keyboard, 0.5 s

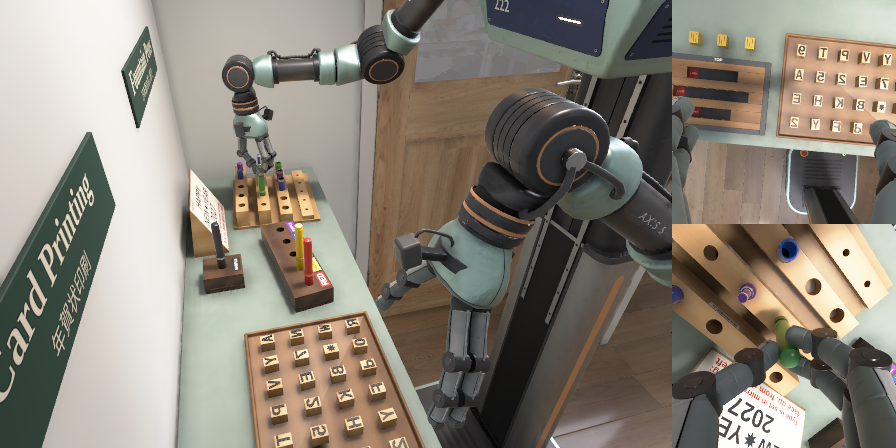R -193 501 984, 9 100 -2, 87 -9 -48, 3, tips 0 -11 144, 12 9 146, -12 9 146. L 81 357 298, -36 93 -11, -30 0 96, 126, tips 0 75 145, 12 -74 147, -12 -74 147. Base. Camera 625, 0 56 83, 100 0 0

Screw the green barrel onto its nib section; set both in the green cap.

R> d3 f1 w2 e59 x3
